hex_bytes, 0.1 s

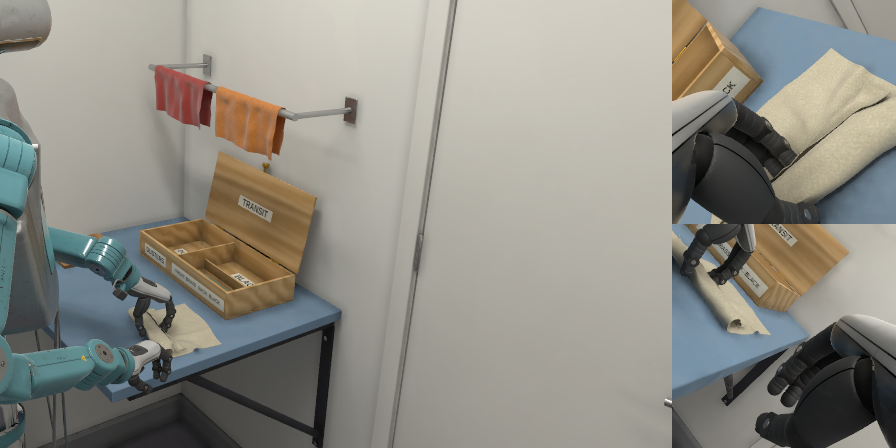R -293 839 1223, 19 91 36, 43 -41 81, 17, tips 15 31 124, 21 63 125, 4 63 125. L -346 859 1464, 0 100 0, -81 0 -59, 34, tips 15 -18 125, 21 -67 126, 4 -68 125. Base. Camera 1675, 3 36 93, 100 -9 0

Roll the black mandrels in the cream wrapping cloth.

800800800800800800D0E8008008008008008008008008007FD80C8008018007E3CD1800800800800800800800800800800800800
